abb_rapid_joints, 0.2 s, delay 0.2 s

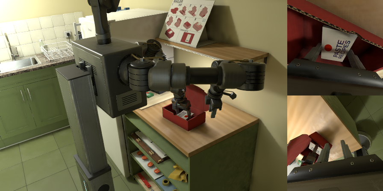R joints 87 43 -101 112 -62 -9 10, 500 -217 176, 14 25 -96, -53 -80 -28, 35. L joints 82 -3 -124 80 -57 -17 -173, 532 42 39, 25 5 -97, -21 98 0, 79. Torso joints 896. Base. Camera -369 -974 843, 47 77 -43, 83 -55 -8
T_ROB_R: MoveAbsJ [87.1,43.0,-101.4,112.5,-61.9,-9.0,10.3], vmax, fine, tool0;
T_ROB_R: g_MoveTo 34.7;
T_ROB_L: MoveAbsJ [81.9,-2.8,-124.3,80.0,-57.0,-16.9,-172.8], vmax, fine, tool0;
T_ROB_L: g_MoveTo 79.3;
Set_torso [896.3];
Set_base [0.0,0.0,0.0];

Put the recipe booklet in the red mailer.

T_ROB_R: MoveAbsJ [87.0,42.8,-101.4,112.4,-61.9,-9.1,10.4], vmax, fine, tool0;
T_ROB_L: MoveAbsJ [81.1,-3.9,-128.3,78.3,-53.0,-16.4,-172.6], vmax, fine, tool0;
T_ROB_L: g_MoveTo 69.4;
